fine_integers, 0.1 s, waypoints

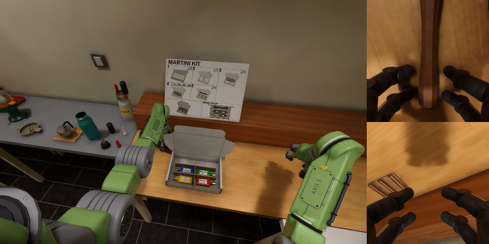R 522 -405 1060, 45 -22 -87, 49 87 3, 34, tips 18 -25 147, 18 25 146, -18 25 146, -18 -25 146. L 646 207 867, 0 0 -100, 96 -27 0, 38, tips 18 27 147, 18 -27 147, -18 -27 147, -18 27 146. Base. Camera 114 12 1627, 69 11 -72, 15 -99 0
52193,-40547,106002,6694,25418,-1359,3424,1840,-2521,14665,1842,2503,14643,-1842,2463,14644,-1842,-2465,14623,64560,20712,86691,-25050,-18933,-86,3815,1843,2710,14666,1842,-2705,14659,-1842,-2671,14688,-1842,2733,14647,0,0,0

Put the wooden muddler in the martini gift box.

52181,-40578,105997,6715,25465,-1377,3431,1840,-2513,14663,1842,2474,14636,-1842,2456,14611,-1842,-2464,14591,64638,20683,86694,-25050,-18930,-85,2549,1843,1966,14664,1842,-2004,14658,-1842,-1856,14688,-1842,2025,14646,11,26,-5
